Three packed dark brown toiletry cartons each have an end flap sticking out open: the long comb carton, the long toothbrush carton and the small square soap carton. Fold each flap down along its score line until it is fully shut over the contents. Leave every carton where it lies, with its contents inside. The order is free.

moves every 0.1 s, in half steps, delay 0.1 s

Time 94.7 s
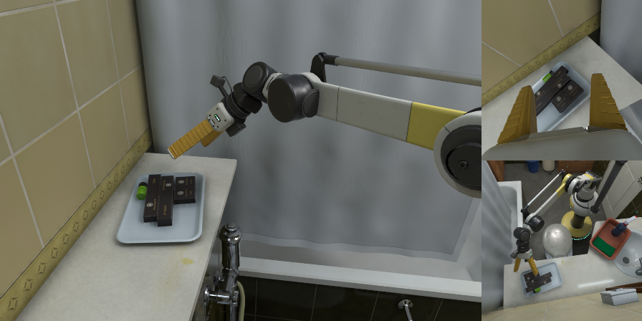C530 R468606447431570517543521588111e576551344

R503498499
hold
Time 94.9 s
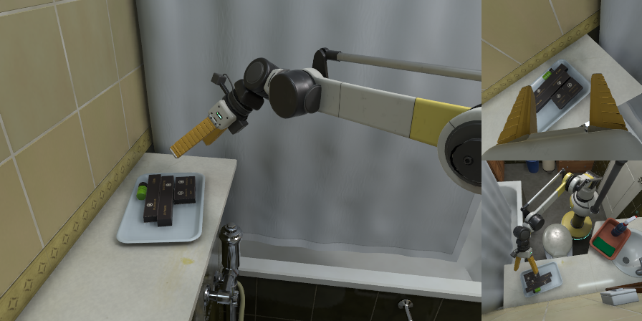C530 R469605446432571517543521588111e577550344

hold
hold
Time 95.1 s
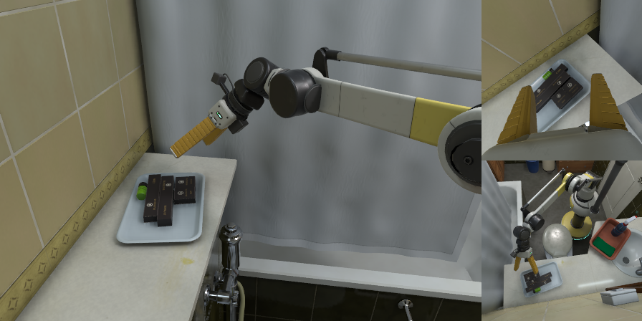C530 R469605446432572516543521588111e577550344

hold
hold
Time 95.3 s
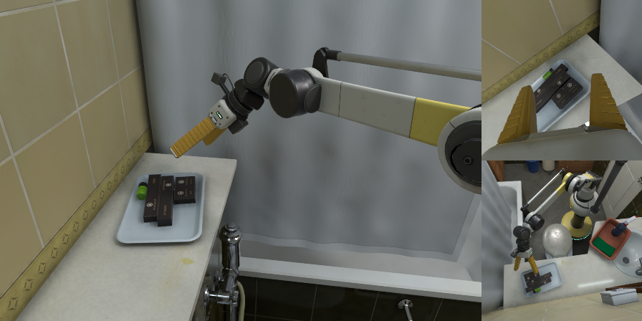C530 R469605446432572516543521588111e577550344

hold
hold
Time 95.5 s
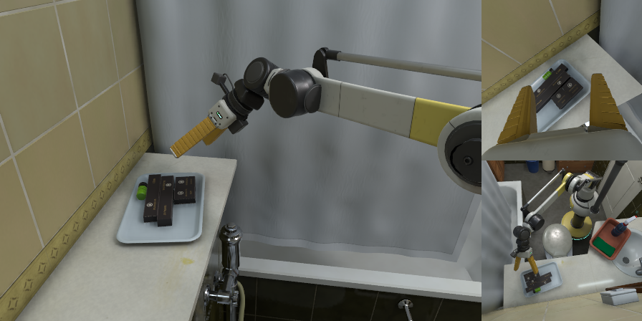C530 R469605446432572516543521588111e577550344

hold
hold
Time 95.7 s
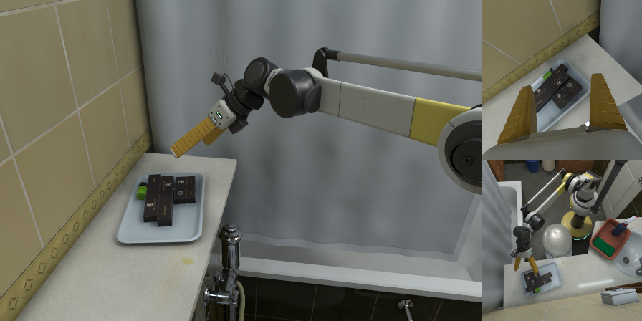C530 R469605446432571516543521588111e577550344

done
